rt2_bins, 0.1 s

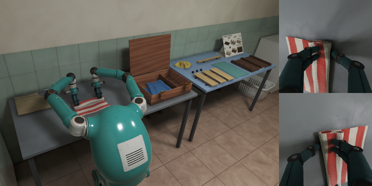R 577 -113 27, -25 -1 -97, -97 1 25, 31, tips 0 -24 146, 12 24 147, -12 24 147. L 564 101 26, -27 1 -96, 96 0 -27, 31, tips 0 25 145, 12 -24 146, -12 -24 147. Base. Camera -911 523 1153, 67 -49 -55, -55 -83 8

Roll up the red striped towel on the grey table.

0 128 128 128 128 128 128 203 128 132 129 128 124 129 128 124 129 128 128 128 128 128 128 200 128 125 129 128 131 128 128 132 129 128 128 128
